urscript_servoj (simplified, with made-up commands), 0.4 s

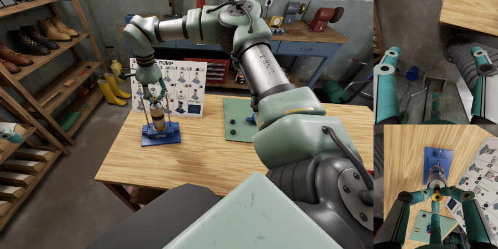R joints 109 31 -115 79 -100 95 -117, 580 -218 245, -1 0 -100, 65 -76 0, 18, tips 0 -14 146, 15 10 145, -17 9 146. L joints 119 44 -93 106 -109 125 -70, 438 216 395, 0 0 -100, 0 -100 0, 142, tips 0 82 147, 71 -41 147, -71 -41 147. Torso joints 427. Base. Head -35 48. Camera 92 -45 640, 55 -38 -74, -57 -82 0
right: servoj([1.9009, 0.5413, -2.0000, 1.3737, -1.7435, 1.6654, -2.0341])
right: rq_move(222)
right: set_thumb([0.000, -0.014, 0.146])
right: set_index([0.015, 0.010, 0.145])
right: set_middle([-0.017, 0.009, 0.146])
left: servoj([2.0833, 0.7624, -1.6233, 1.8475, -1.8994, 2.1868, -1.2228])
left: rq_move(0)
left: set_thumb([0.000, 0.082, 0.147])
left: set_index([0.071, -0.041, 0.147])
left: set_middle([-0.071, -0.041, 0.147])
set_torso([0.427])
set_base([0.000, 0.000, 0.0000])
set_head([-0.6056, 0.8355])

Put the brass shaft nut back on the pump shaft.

right: servoj([1.8685, 0.5419, -1.9453, 1.3440, -1.7932, 1.7084, -0.9216])
right: rq_move(249)
right: set_thumb([-0.001, -0.001, 0.140])
right: set_index([-0.002, 0.001, 0.136])
right: set_middle([0.003, -0.002, 0.134])
left: servoj([2.0828, 0.7623, -1.6238, 1.8463, -1.8996, 2.1866, -1.2238])
set_base([0.000, 0.000, 0.0005])
